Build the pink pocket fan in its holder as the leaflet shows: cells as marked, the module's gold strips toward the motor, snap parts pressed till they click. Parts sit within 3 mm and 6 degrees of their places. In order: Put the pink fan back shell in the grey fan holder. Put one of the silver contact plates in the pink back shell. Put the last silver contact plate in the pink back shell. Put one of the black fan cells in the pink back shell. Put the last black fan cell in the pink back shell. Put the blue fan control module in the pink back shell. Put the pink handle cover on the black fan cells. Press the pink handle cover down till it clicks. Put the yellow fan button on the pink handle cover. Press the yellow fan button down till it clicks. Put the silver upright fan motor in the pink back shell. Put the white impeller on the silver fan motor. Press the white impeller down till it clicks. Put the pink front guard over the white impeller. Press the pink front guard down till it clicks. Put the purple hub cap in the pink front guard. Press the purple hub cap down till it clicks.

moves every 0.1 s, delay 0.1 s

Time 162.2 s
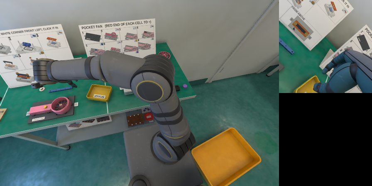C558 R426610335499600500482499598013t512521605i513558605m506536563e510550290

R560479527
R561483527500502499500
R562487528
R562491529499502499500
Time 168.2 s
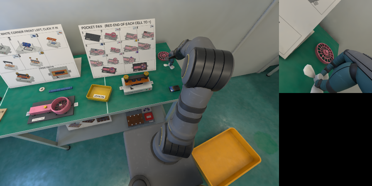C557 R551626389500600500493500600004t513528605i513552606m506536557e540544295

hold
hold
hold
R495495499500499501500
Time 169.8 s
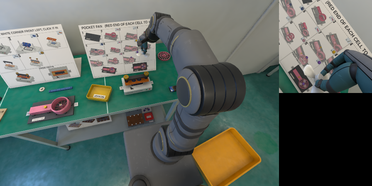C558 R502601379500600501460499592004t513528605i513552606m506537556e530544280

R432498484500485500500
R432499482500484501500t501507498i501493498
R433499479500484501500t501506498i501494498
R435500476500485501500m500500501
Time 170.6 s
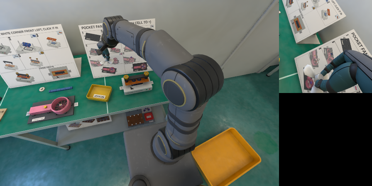C558 R456600363499600501430499571004t513528605i513552606m506537555e524545284

R442503463500485500500
R442507462500486501500
R443511462500486501500
R444516462500487501500
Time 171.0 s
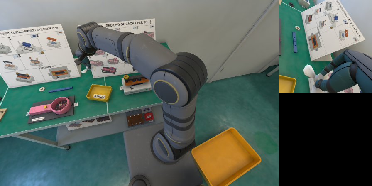C558 R435601350499600500419499558004t513528605i513552606m506537556e519546287

R446521463500487501500
R447527464500488501500
R449532465500488501500
R451536466500489501500
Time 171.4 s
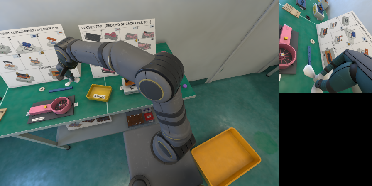C558 R416609337499600500411499545004t513528605i513552606m506537556e511550291

R454538467500490501500i501494498m499500501
R457540469500490501500t501506498i501493498
R461539472500491501500t501507498m499500500
R472533480500493501500t501508498i501492498m500500499
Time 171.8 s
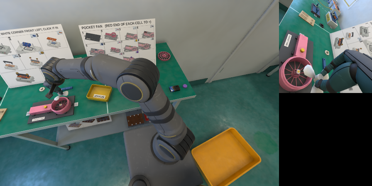C558 R399623326499600500406499533004t513528605i513552606m505537557e500557295

R483525488m500500498
R494514496
R498506499t501505498i501495498
Rm500500501
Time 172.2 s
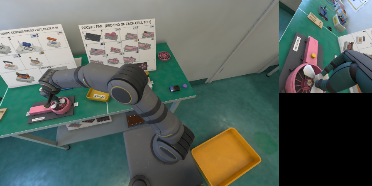C557 R396627319498600500404499528004t513528605i513552606m505537555e496558295

hold
Rt500505499
Rm500500501
hold
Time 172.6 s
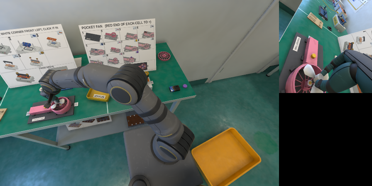C558 R393631321498600500404498529004t513527604i513552605m505537556e492562296

hold
R502498501
hold
hold
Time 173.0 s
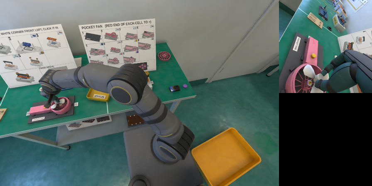C558 R393631321498600500404498529004t513527605i513552605m505537557e493562296

hold
R500504501499500499500
R500509501499501499500
R500512501499501499500
R501511500
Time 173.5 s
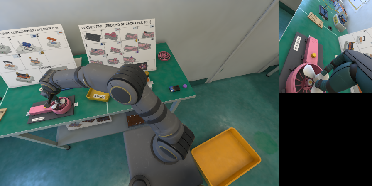C558 R393632321499600499404499529004t513527605i513552605m505537557e492563296

R501509500
R501507500
R501506501
R501505501
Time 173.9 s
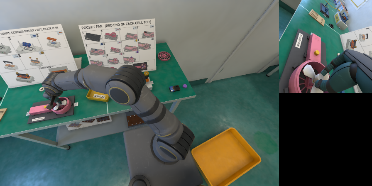C558 R393636321499600499405500530004t513527605i513552605m505537557e491564296

hold
hold
hold
Rt500504499i500497499
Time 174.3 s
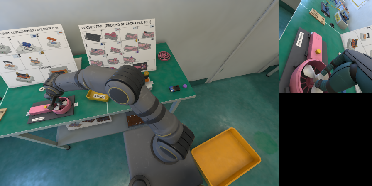C557 R396633320499600499404500529004t513527605i513552605m505537557e494560295

Rt500501500i500499500
Rt500499500i500501500
Rt500498500i500501500
Rt500498500i500502500
Rt500497500i500503500
Rt500494500i500506500m500500501
Rt500495500m500500502
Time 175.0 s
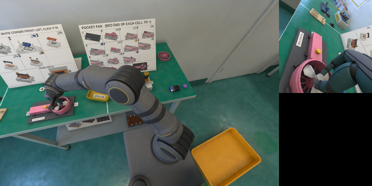C558 R393637321499600499405500530008t512525605i513554605m505537557e491564296

Ri499503500
Rt500499500m500500502
Ri500499500m500500502
R501495500
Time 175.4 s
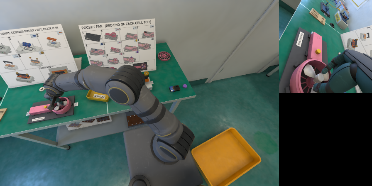C558 R393637321499600499405500530015t512520605i512559605m505537559e491564296

R500492501m500500502
R494490502m500500502
R489493503500500499500
R488499503
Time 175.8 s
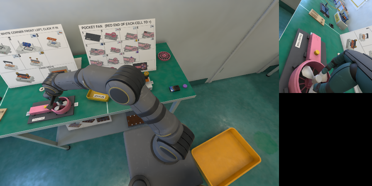C558 R393635322499600499405500530014t512520605i513558605m505537561e491564296

R491504502m500500501
R495508501501500500500
R498509501
R500512501t501502499
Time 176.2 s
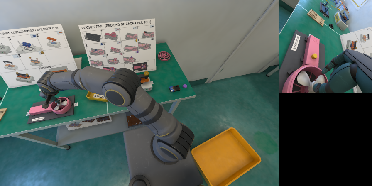C558 R389636322500600499405501530015t512519605i513558605m505537562e488568297

R500514501
R500514501t502504499
R500512501t502504500
R500508501t502505500
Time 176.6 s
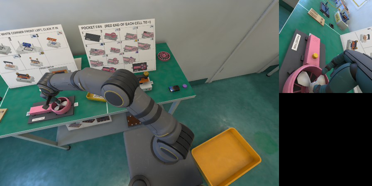C558 R388637323500600500405500530016t512518604i513558605m505537562e486568297

R500502501
R500493501
R501483501t503505501
R507474502
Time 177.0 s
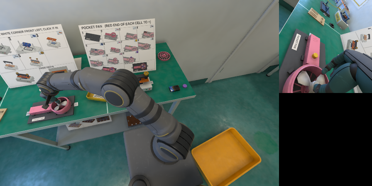C558 R389636322501600500405501530015t512520604i513558605m505537562e487568297

R514469504t500501500e517485502
R516474505t499498500e517485503
R513482504
R507491502
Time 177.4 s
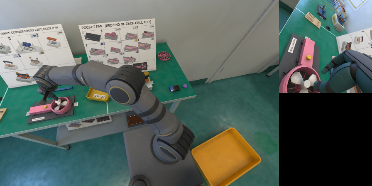C558 R392627323500600500405500530012t514523604i513558605m505537562e492563297

R504496501t499499500
hold
hold
hold
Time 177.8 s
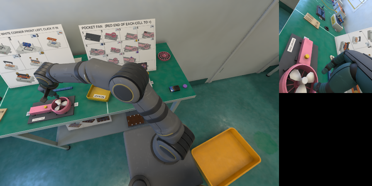C557 R397621322500600500404500529013t513521605i513558605m505537562e497558296

hold
Rt500496501i500504501
Rt500487502i499515502
Rt500476501i500525500
Rt500473498i500526497
Rt500479497
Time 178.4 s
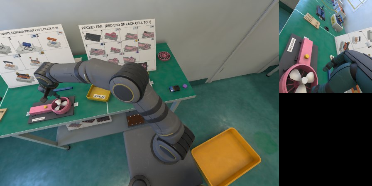C557 R397620322500600500404500529031t513510606i512572607m505537562e497558296

hold
hold
hold
hold
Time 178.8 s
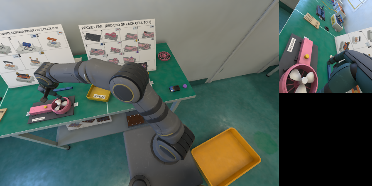C558 R394625324500600500405500530060t513490603i513589604m505537562e494562297

R507498503500501500500t500504501i500491500
R516497505500503500500t500508500i500485492
R531494511500507500500t500512497i500484489
R545492515500510500500t500513490i500488488
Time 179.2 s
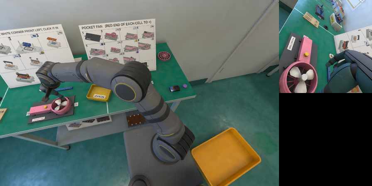C557 R400620323500600500405500531049t513495604i513576601m505537562e499556296

R556489519500513500500t500513487i501490493
R562488520500514500500t500510489i501490497
R564488521500514500500t500511494i501490499
R564488521499515500500t501510498i501495500
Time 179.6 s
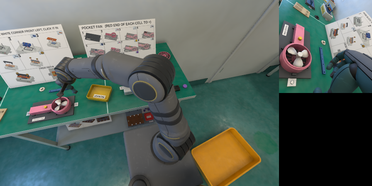C558 R416621331500600500411499546027t513510592i514563591m505537562e507552292

R565488522499515499500t501511499i500495500
R565487522499515499500t500501499i500498499
R565487522500514499500t500507498i501490496m500500498
R564487521500514499500t500498500i500499500m500500501
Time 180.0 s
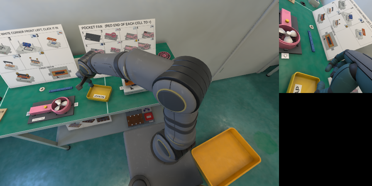C558 R438617338499600500420500561015t513519590i514557591m505537562e520545283

R564488521500514499500t501502500i500500501m500500501
R564488521499515499500t501501501i500502502m500500501
R565488522499515500500t501508498i502492497m500500498
R565488522500515500500t500501500i500501500m499500500
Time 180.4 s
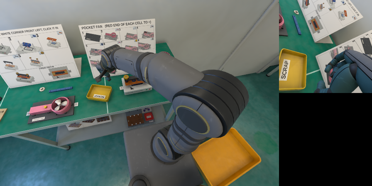C558 R460613345500600500432500573012t514521590i515555591m505537562e528543272

R565488522500514499500m500500501
R564488522500514499500t500498501m500500501
R564488522500514499500i499502501
R564488522500515499500
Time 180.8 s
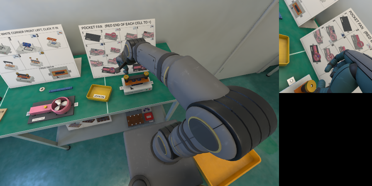C558 R482609353499600500446500584011t514523590i515556591m505537562e532543265

R564488522500515499500
R563489523500515500500
R562491525500514500500
R561494530500513500500
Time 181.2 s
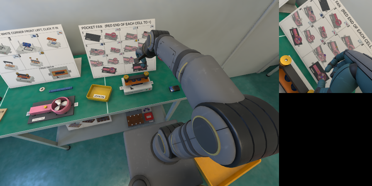C558 R504605360499600500461500592011t514523590i514556592m505537562e534544262

R558499535500512499500
R555504541500511499500
R549509546500509499500
R543514550500507500500
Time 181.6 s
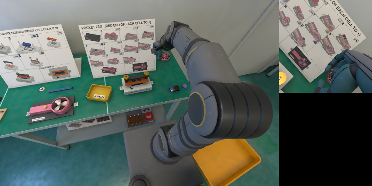C558 R524604373499600500475500597011t514523590i514556592m505537562e533543269

R536519554
R531523557501503500500
R525525559
R521527559501501499500
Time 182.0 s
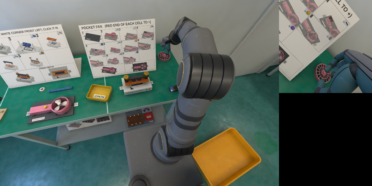C558 R536611391499600499480501598011t514523590i514556592m505537562e531546289

R519528559
R518529559
R517528557
R516526553
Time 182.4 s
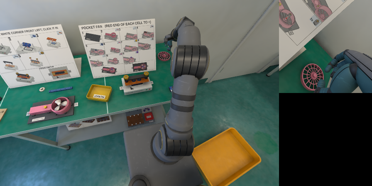C557 R546616411500600499480501598011t514523590i514556592m505537562e536552309

R513520541
R508514529
R503507515
hold
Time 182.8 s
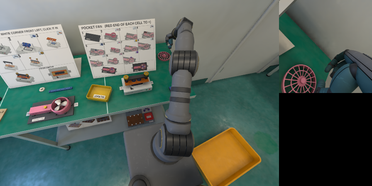C558 R550623424500600499480501598011t514523590i514556592m505537562e540567323

hold
hold
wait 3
R499500500
hold
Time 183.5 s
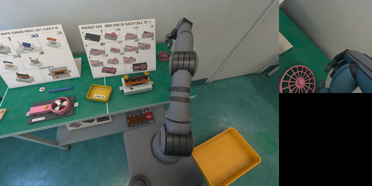C557 R550623425500600500480500598011t514523590i514556592m505537562e540568324

hold
hold
R499506500
R497514499
R495528499
